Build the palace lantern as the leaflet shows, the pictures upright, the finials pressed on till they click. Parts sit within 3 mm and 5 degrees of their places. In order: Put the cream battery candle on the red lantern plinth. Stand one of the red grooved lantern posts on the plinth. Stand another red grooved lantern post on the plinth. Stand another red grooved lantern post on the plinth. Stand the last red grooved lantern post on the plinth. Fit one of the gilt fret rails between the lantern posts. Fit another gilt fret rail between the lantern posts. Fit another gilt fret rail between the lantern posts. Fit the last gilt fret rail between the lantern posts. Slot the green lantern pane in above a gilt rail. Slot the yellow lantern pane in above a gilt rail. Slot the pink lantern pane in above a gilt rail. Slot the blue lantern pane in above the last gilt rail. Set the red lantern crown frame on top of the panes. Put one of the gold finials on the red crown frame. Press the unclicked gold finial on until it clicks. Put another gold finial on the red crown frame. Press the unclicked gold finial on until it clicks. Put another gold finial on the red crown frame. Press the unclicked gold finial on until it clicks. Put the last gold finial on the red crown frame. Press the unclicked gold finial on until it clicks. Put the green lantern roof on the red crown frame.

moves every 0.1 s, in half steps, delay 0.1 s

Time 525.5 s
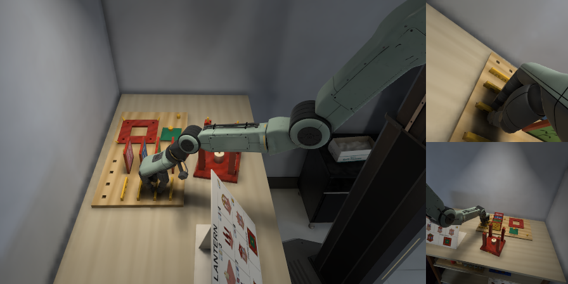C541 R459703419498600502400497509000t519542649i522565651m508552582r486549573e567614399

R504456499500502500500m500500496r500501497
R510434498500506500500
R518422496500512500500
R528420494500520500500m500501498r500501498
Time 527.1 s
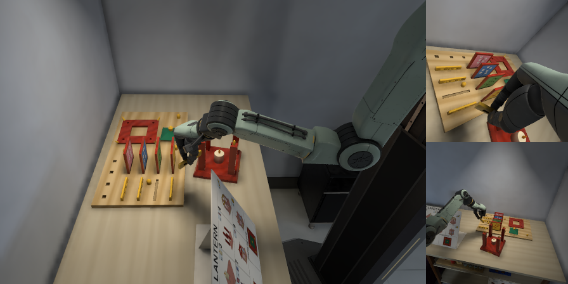C541 R489664420499600503443497582000t519542649i522565651m508553578r486551569e595623389

R535480521499538498500
R534480522501538497500
R532478524501538497500
R530478530499538498500
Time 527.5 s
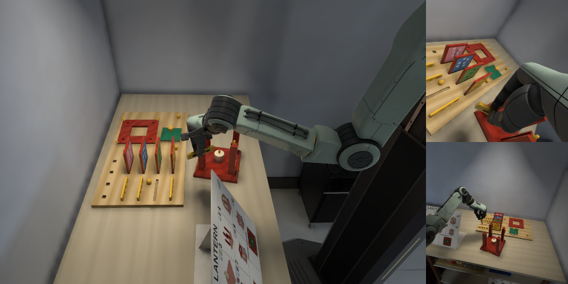C541 R497660425500600503469497595000t519542649i522565651m508553578r486551569e594623389

R529480534499538498500
R528480535501538497500
R526480537501538497500
R525484540499538498500
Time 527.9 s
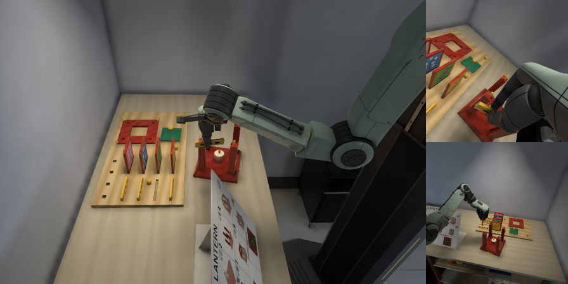C541 R504655433501600503497497600000t519542649i522565651m508553578r486551569e590622390

R524486542500538500500
R524492542502534499500
R519500540501530497500
R512512528499522498500
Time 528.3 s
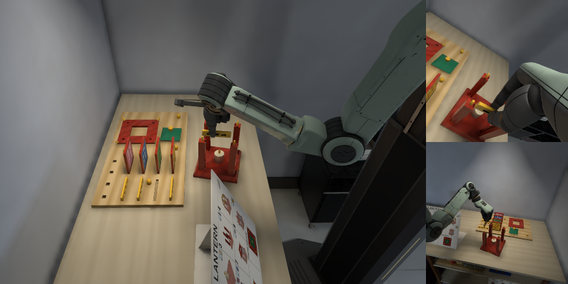C541 R509654442502600502524497597000t519542649i522565651m508553578r486551569e585621393

R505524515499512498500
R502524506
R501510502502502499500
hold
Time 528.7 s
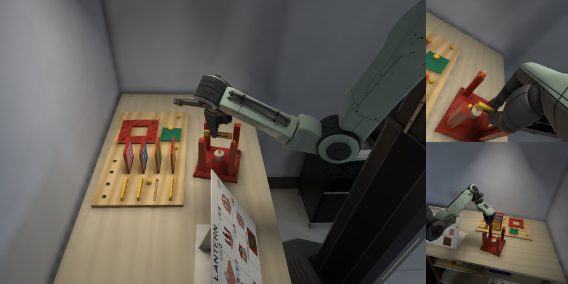C541 R510658444503600502530497596000t519542649i522565651m508553578r486551569e585621393

R500500500
hold
R501506502496500501500
R501514504489502500500
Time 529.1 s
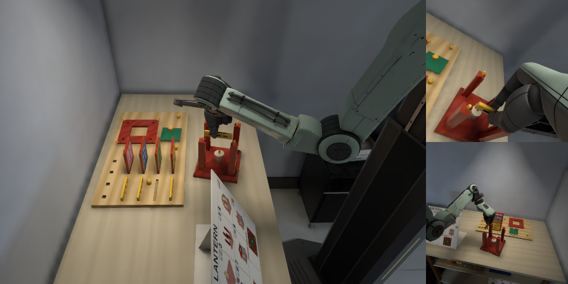C541 R510659445502600500530499595000t519542649i522565651m508553578r486551569e585621393

R503518503489502500500
R501520502
R500520500
R500514500
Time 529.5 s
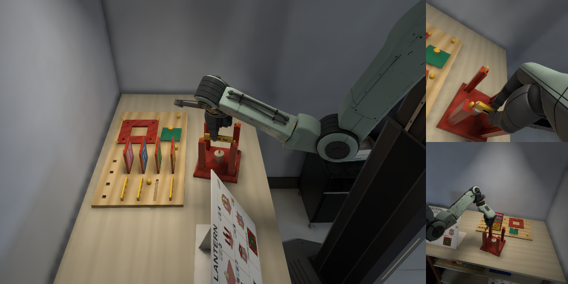C541 R510663445503600496530503595000t519542649i522565651m508553578r486551569e585621394

R500510500
R500512500
R500512500
hold
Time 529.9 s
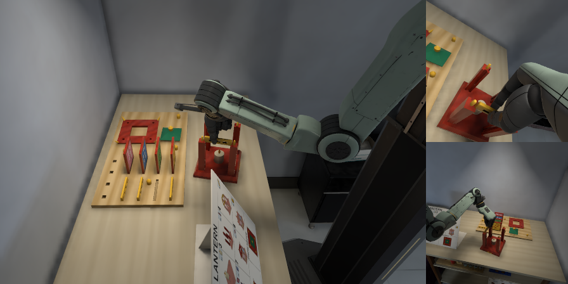C541 R510665445503600496531503595000t519542649i522565651m508553578r486551569e585621394

hold
hold
R502522499
R502548499
R500562500
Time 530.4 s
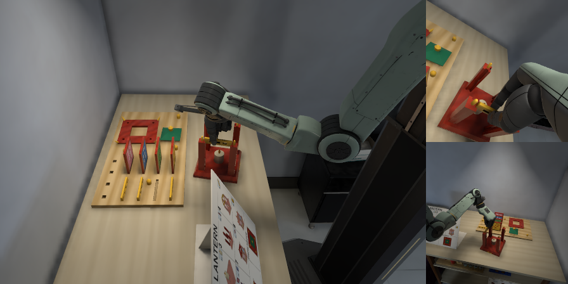C541 R510669445503600496530503595000t519542649i522565651m508553578r486551569e586621394

R500566500
R500570500500500500500
R500570500
R500568500
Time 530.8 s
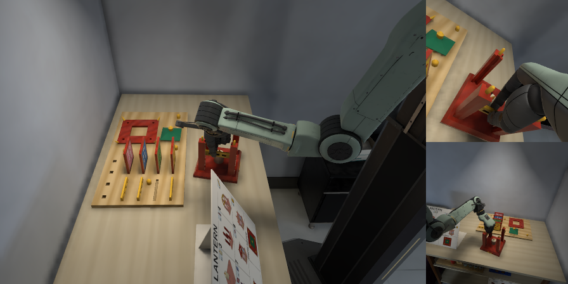C541 R510685445503600496531503595000t519542649i522565651m508553578r486551569e585621394

R500564500
R500550500
R500534500
R500518500t502507498
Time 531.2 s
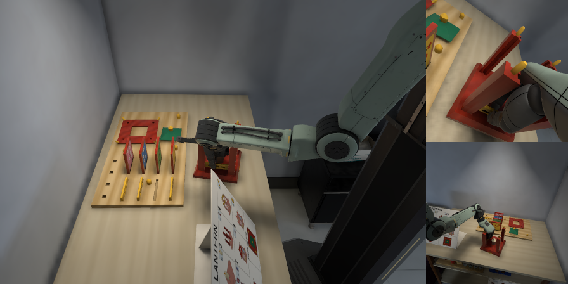C541 R510697445503600496531503595000t519542649i522565651m508553578r486551569e584620394

hold
hold
hold
Rt501505499i501494499
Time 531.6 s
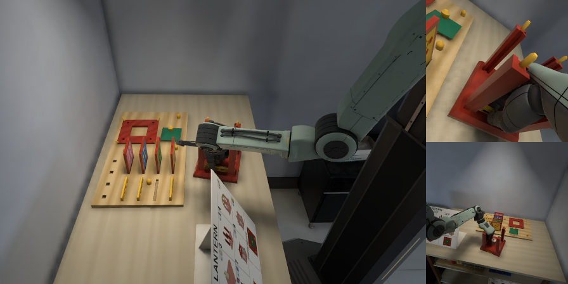C541 R510699445503600496531503595000t519543649i522565651m508553578r486551569e584620394

R500502500t500502500i500498500
Rt500499500i500500499
Ri500501500
Rt500499499i500502499
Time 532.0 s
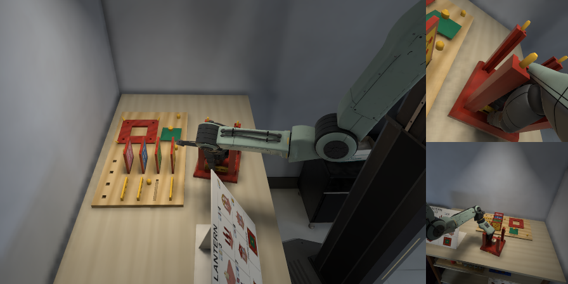C541 R510699445503600496531503595000t519541649i522564651m508553578r486551569e584620394

R501498497i500503500
R501476497t501498500i499507500
R500448500t501494500i498516500m500499504r500499503
R500422500t501493500i498515498m500500507r500499506
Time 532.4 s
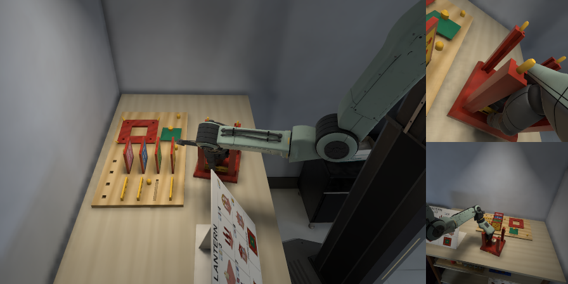C541 R510693445503600496531503595005t520537649i521570651m508553579r486550570e585621394

R499404498t500496500i499508499m500497505r500498507
R495396493499496498500t499500500i500501500m500498505r500499506
R491398486499490498500t500502500i500498500m500499504r500499504
R480412473501478497500i500498500
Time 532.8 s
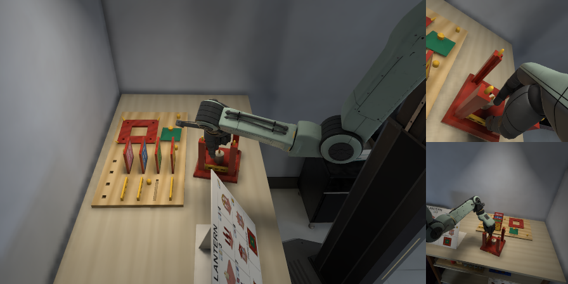C541 R509671443502600497527503596011t519534649i521578650m508551586r486548578e586621393

R470432460502468499500m500501502r500500501
R466456453502464499500m500501502r500500501
R464476454500462500500
R461490457500462500500m500501502
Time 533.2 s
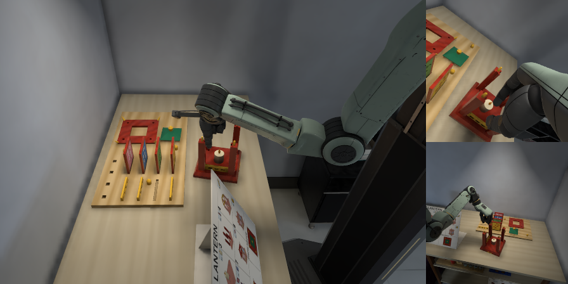C541 R502660434504600499501501600010t519535649i521577650m508552589r486548579e587621391

R460498461500462500500
R459502464501462502500
R458504466501462502500
R457506471501462502500
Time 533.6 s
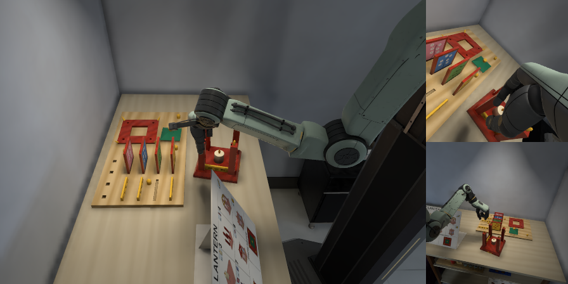C541 R494660427504600501475500597010t519535649i521577650m508552590r486548580e587621389

R456506473499464503500
R457506475499464503500
R456506478501462502500
R453506481501462504500
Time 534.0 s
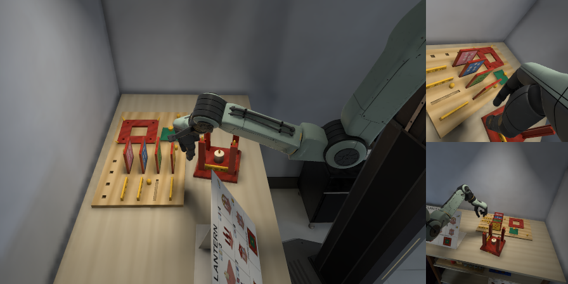C541 R484662421503600502449500586010t519535649i521577650m508552590r486548580e586621389

R451506484499462504500
R452506486499462503500
R450504491499462503500
R449506493499462503500
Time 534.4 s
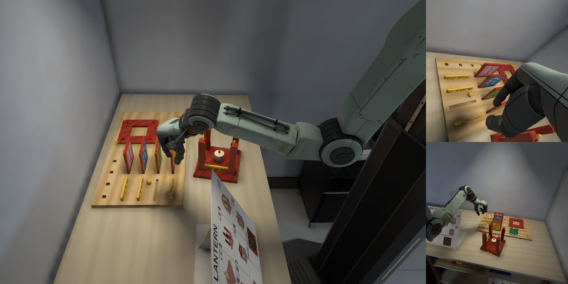C541 R473663417502600503426499567010t520535649i521577650m508552590r486548580e582620390

R447506496499464504500
R446506498499464504500
R448508502499462503500
R444512505499462503500
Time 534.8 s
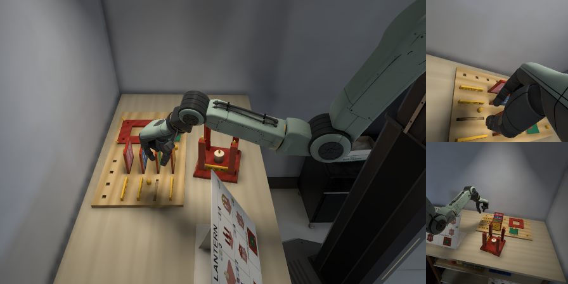C541 R461664416500600503410498543010t520535649i521577650m508552590r486548580e574618393

R443518508499464504500
R447526511499466503500
R453534511499470503500
R469540507499480503500
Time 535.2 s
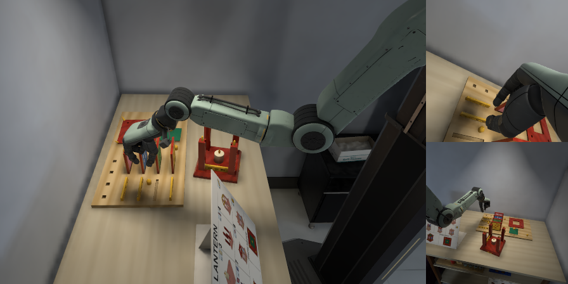C541 R449669418498600503401498516010t520535649i521577650m508552590r486548580e564613398

R486542503499490503500
R497526503
hold
hold
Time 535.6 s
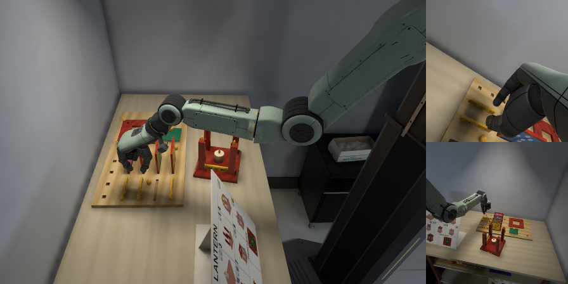C541 R446676418497600502400497509010t520535649i521577650m508552590r486548580e561612399

hold
R500502500
R500510500e500508500
R500524500e500524500
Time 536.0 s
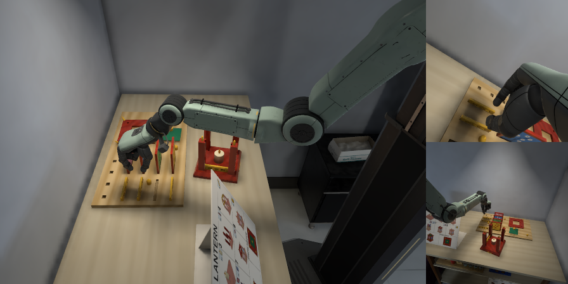C541 R446677418497600502400497509010t520535649i521577650m508552590r486548580e562612399

R500538500e500536500
R500550500e498540501
R500550500e498540501
R500542500e500540500
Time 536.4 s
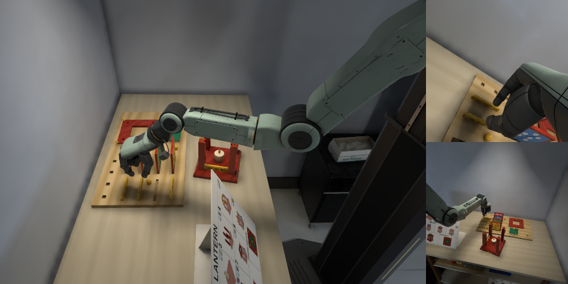C541 R446686418497600502400497509010t520535649i521577650m508552590r486548580e561621399

R500536500e500540500
R500538500e500540500
R500532500e502540499
R500518500e502532499
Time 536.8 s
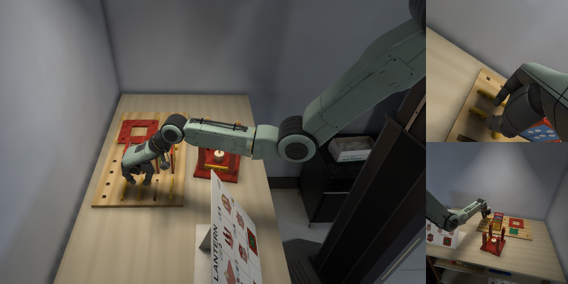C541 R446695418497600502400497509010t520535649i521577650m508552590r486548580e561630399

hold
hold
hold
hold
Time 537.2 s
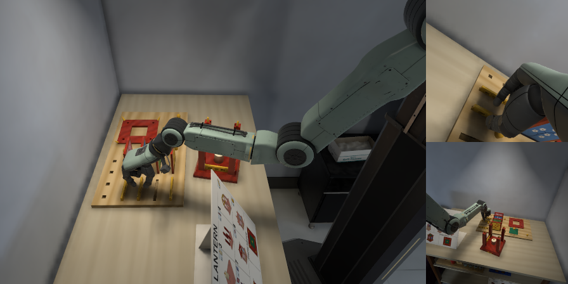C541 R446696418497600502400497509010t520535649i521577650m508552590r486548580e562631399

R498504501
R494520500t500504500i500496500
R492536501t500505500i501495500
R496536501t500505500i501495500
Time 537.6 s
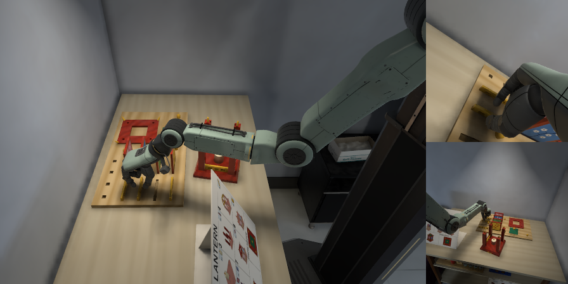C541 R445699418497600502400497509007t520537649i521575650m508552590r486548580e560630399

R498526501t500505500i501495500
R500512500t500504500i500495500
Rt500504500i500495500
Rt500505500i501495500
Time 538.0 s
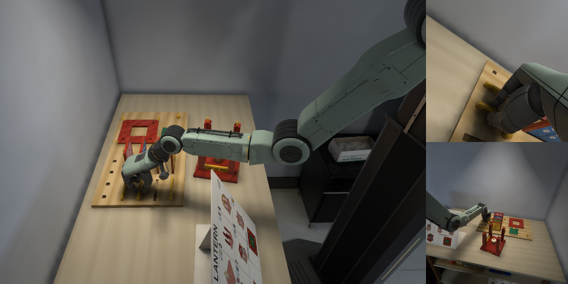C541 R445704419497600502400497509000t520543649i522568650m508552590r486548580e559630400

Rt500501500i500498500
R500500500t500505498i501495498m500500498r500500499
R500480500t501507497i501494497m500499496r500500496
R500450500t500508498i501492498
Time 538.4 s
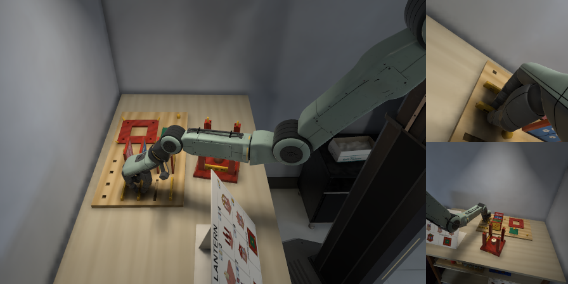C541 R445703419497600502400497509000t520544649i522567650m508552589r486548579e559630399

R500420500m500500496r500500496
R504404501m500500496r500500497
R517398506t501507498m500500496r500500497
R535404515500502500500m500500496r500501497
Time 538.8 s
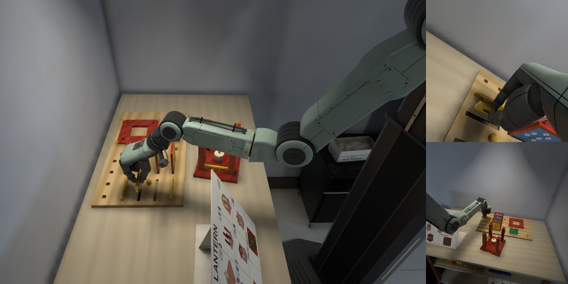C541 R446685419496600502401496509000t519544649i522567651m508552583r486548574e562632399

R560422525499504498500
R580440533499506498500m500501497r500501498
R590454537499506498500
R595462538499506496500m500501498r500501498
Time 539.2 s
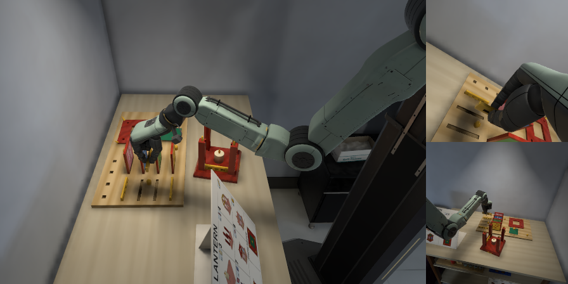C541 R460668425495600502401495513000t519544649i522567651m508553579r486549571e574637399

R595466540499506496500
R595466540501506497500
R595466538501506497500
R595466540499506496500
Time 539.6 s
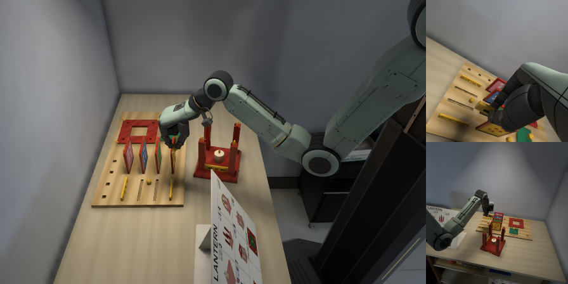C541 R481660434496600503402495518000t519544649i522567651m508553578r486550569e586640398

R595466540499506496500
R595466540499506496500
R595466540499506496500
R595466540501508497500
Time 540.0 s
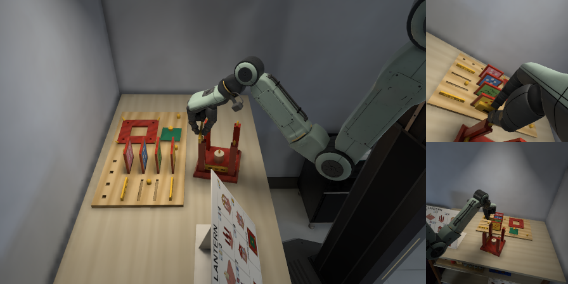C541 R502652442496600502403496523000t519544649i522567651m508553578r486550569e595642397

R593472540501506497500
R590484537499506496500
R573512531499506496500
R551538522
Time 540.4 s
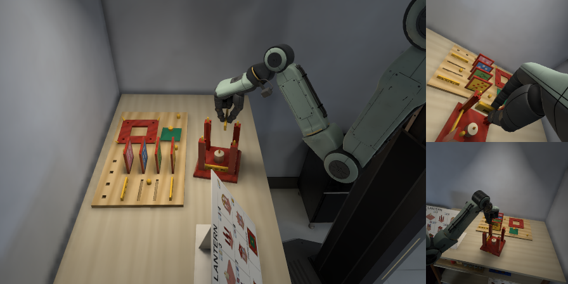C541 R523647451497600502404496528000t519544649i522567651m508553578r486550569e602643394

R528552511
R510550503
R502530499
R502510499
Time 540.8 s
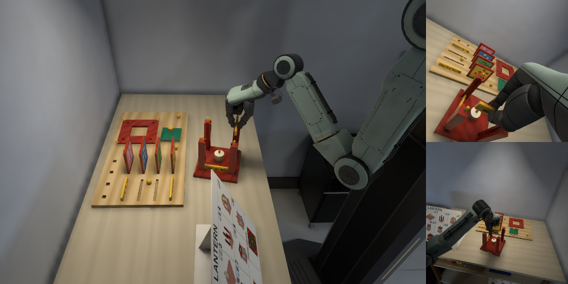C541 R528658453498600502404497528000t519544649i522567651m508553578r486550569e606643390

hold
Rt502507498i501493497r500501500
R500500500
R500508500504504505500
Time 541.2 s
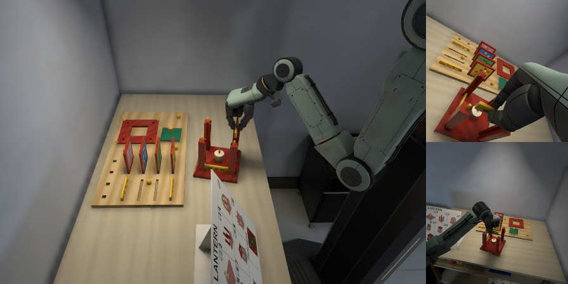C541 R528658453498600502404497528000t520544649i522567650m508553578r486551569e607643389

R502516499505506509500
R503520497
R501520497
R500516500501500502500
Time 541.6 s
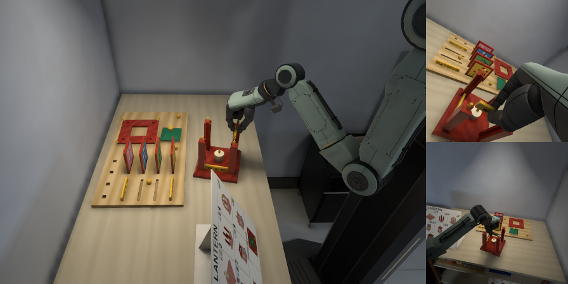C541 R528662453494600505405493531000t520544649i522567650m508553578r486551569e610643385

R500514500
R500514500
R500512500
R500508500
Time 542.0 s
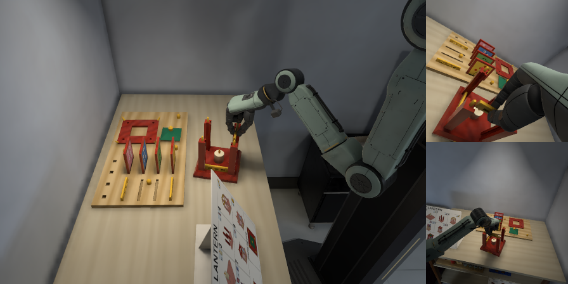C541 R528665453494600505405492531000t520544649i522567650m508553578r486551569e611643383

hold
hold
hold
R500484500
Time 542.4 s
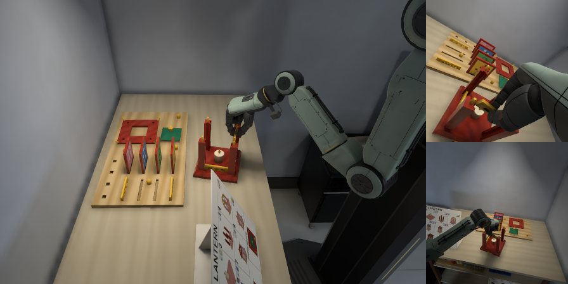C541 R528666453493600505405492531000t520544649i522567650m508553578r486551569e611643383

R500470500
R500464500
R500468500
R500480500
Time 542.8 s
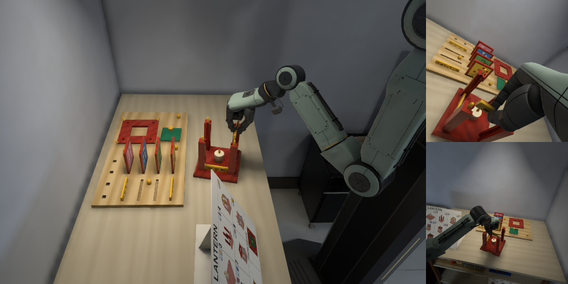C541 R528659453493600505405492531000t520544649i522567650m508553578r486551569e610643386

hold
hold
hold
R499510498510496492500
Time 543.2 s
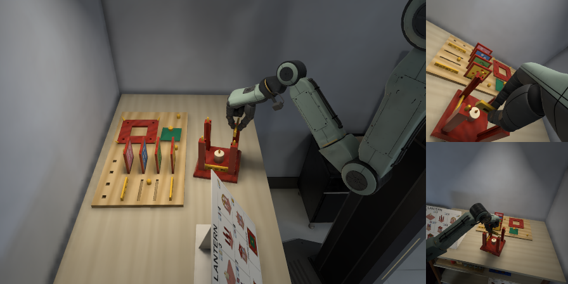C541 R528658453493600505405492531000t520544649i522567650m508553578r486551569e609643386

R498520494519492487500
R498522494514494491500
R499520498
R500516500
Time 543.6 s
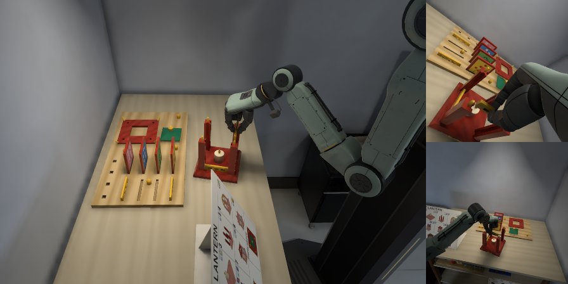C541 R528662452500599514404496526000t520544649i522567650m508553578r486551569e611643384

R500512500
R500512500
R500512500
R500508500
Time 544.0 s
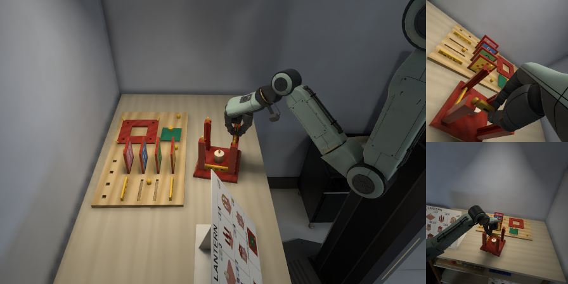C541 R528665452500599514404496526000t520544649i522567650m508553578r486551569e612643383

hold
hold
hold
R500514500494500502500
R501530502489500504500
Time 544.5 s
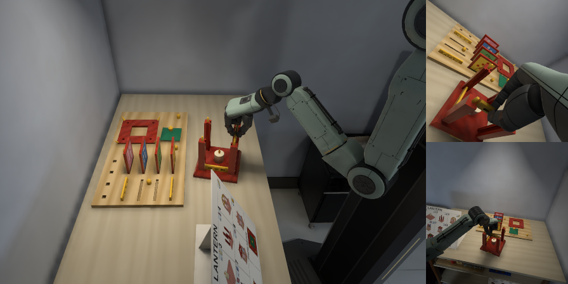C541 R528666452499599513404496526000t520544649i522567650m508553578r486551569e612643383

R501538504487500505500
R501540504486500503500
R501550502
R500560500
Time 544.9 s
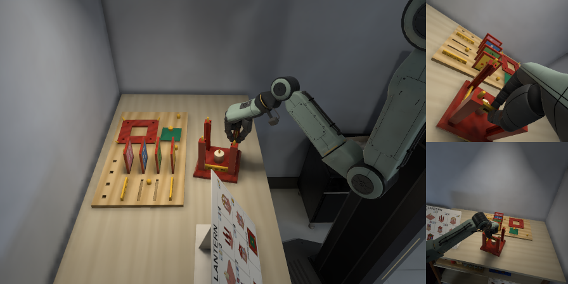C541 R528675453497600503404496527000t520544649i522567650m508553578r486551569e612643383

R501564497
R501564497
R500562500
R498560501501500502500
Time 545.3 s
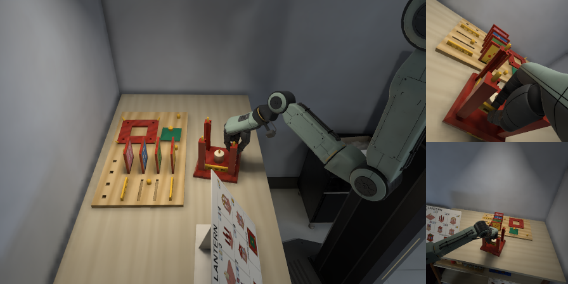C541 R528691452497600503404496527000t520544649i522567650m508553578r486551569e613643381

R500548500
R502532499
R502516499
hold
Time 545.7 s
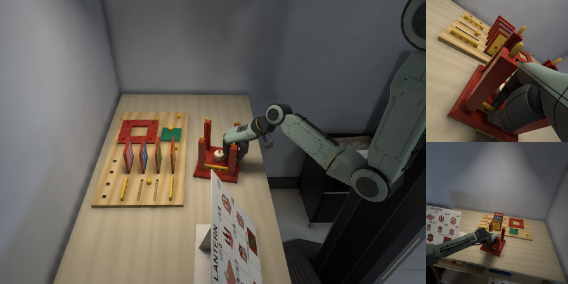C541 R528699452496600503404496527000t520544649i522567650m508553578r486551569e614643380

hold
hold
R500502500t501505499i501495499
Rt500502500i500498500
